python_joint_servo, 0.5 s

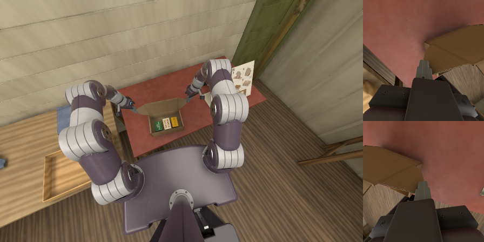R joints 10 43 36 63 28 44 -57, 522 -195 184, 1 32 -95, 44 -85 -29, 0. L joints 9 43 38 60 27 45 -56, 526 188 182, 0 -32 -95, -46 -84 29, 0. Torso joints 854. Base. Camera 5 -16 910, 44 -11 -89, -24 -97 0
right.servo_j([0.169, 0.750, 0.626, 1.108, 0.483, 0.763, -0.995])
right.gripper.move(0.000)
left.servo_j([0.152, 0.753, 0.665, 1.039, 0.465, 0.790, -0.976])
left.gripper.move(0.000)
torso.move(0.854)
base.move(0.000, 0.000, 0.000)

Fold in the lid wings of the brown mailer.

right.servo_j([0.184, 0.672, 0.750, 1.166, 0.731, 0.791, -1.311])
right.gripper.move(0.035)
left.servo_j([0.165, 0.676, 0.774, 1.119, 0.706, 0.802, -1.287])
left.gripper.move(0.035)
torso.move(0.852)
